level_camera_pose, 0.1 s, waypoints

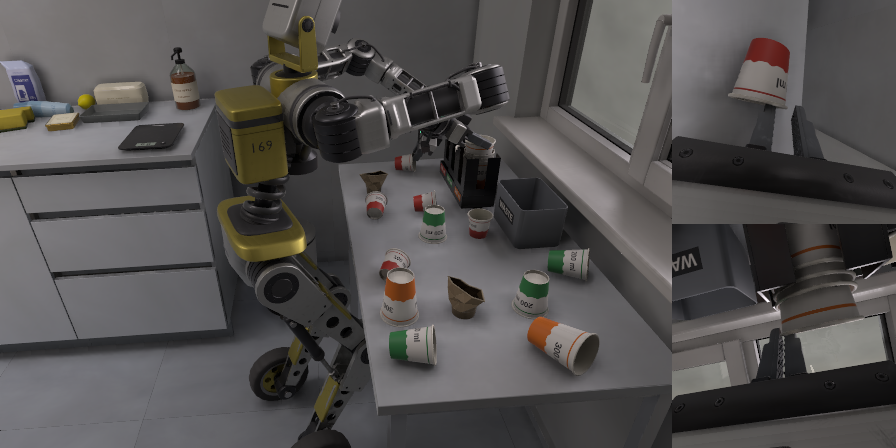R 375 499 1223, 87 48 5, -6 0 100, 4. L 240 638 1497, -23 83 51, 15 -49 86, 20. Base. Camera 1431, -2 51 86, 100 4 0
R594625556587548505494500600004 L560660624477583551515451586020 B500500500

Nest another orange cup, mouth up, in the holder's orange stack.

R594629556587549505494500600000 L560661625477583551515451586020 B501500500
